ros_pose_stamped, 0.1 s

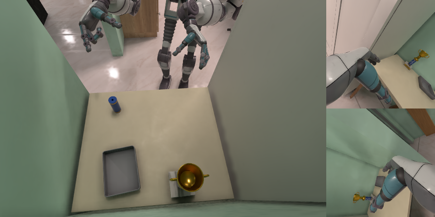R 595 -231 284, 65 75 -9, 69 -64 -32, 85, tips 21 -14 152, 22 129 153, 8 55 93. L 447 99 108, 85 -25 -46, -24 -97 9, 119, tips 21 14 152, 30 -130 154, 6 -130 154. Base. Camera 1065 111 723, -46 -10 -88, -24 97 2
right_pose: {position: {x: 0.5945, y: -0.2313, z: 0.2838}, orientation: {x: -0.712, y: -0.191, z: -0.560, w: 0.378}}
right_gripper: {position: 0.0855}
right_thumb: {thumb_x: 0.0214, thumb_y: -0.0139, thumb_z: 0.1518}
right_index: {index_x: 0.0217, index_y: 0.1294, index_z: 0.1527}
right_middle: {middle_x: 0.0085, middle_y: 0.0546, middle_z: 0.0930}
left_pose: {position: {x: 0.4466, y: 0.0995, z: 0.1083}, orientation: {x: 0.851, y: -0.079, z: 0.510, w: 0.099}}
left_gripper: {position: 0.1190}
left_thumb: {thumb_x: 0.0213, thumb_y: 0.0135, thumb_z: 0.1519}
left_index: {index_x: 0.0299, index_y: -0.1296, index_z: 0.1536}
left_middle: {middle_x: 0.0058, middle_y: -0.1301, middle_z: 0.1545}
base: {forward: 0.0000, left: 0.0000, turn_left: 0.000}

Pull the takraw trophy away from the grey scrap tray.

right_pose: {position: {x: 0.6146, y: -0.2231, z: 0.2894}, orientation: {x: -0.723, y: -0.213, z: -0.544, w: 0.369}}
right_gripper: {position: 0.0794}
right_thumb: {thumb_x: 0.0214, thumb_y: -0.0099, thumb_z: 0.1528}
right_index: {index_x: 0.0217, index_y: 0.1234, index_z: 0.1547}
right_middle: {middle_x: 0.0084, middle_y: 0.0545, middle_z: 0.0929}
left_pose: {position: {x: 0.4475, y: 0.0943, z: 0.1078}, orientation: {x: 0.825, y: -0.154, z: 0.538, w: 0.079}}
base: {forward: 0.0002, left: 0.0000, turn_left: 0.000}
